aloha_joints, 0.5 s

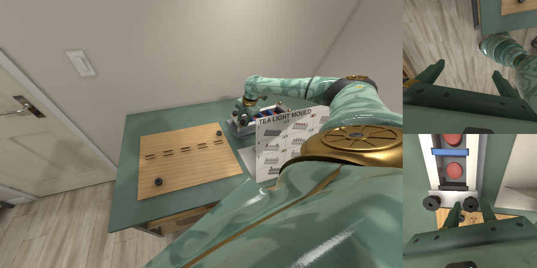R joints 56 80 -71 86 109 -85 122, 387 -545 967, 0 0 -100, -100 4 0, 42. L joints 105 68 -84 127 148 -125 60, 344 290 1196, 0 0 -100, -70 -72 0, 110. Torso joints 432. Base. Head -37 49. Camera 100 -47 1466, 53 -40 -75, -60 -80 0
[1.839, 1.194, -1.471, 2.215, 2.584, -2.186, 1.043, 1.00, 0.972, 1.392, -1.239, 1.499, 1.908, -1.476, 2.135, 0.38, 0.432, 0.000, 0.000, 0.000, -0.648, 0.849]

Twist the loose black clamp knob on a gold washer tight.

[1.839, 1.193, -1.471, 2.215, 2.584, -2.186, 1.043, 1.00, 0.918, 1.386, -1.172, 1.493, 1.908, -1.496, 1.088, 0.38, 0.432, 0.000, 0.000, 0.000, -0.647, 0.849]
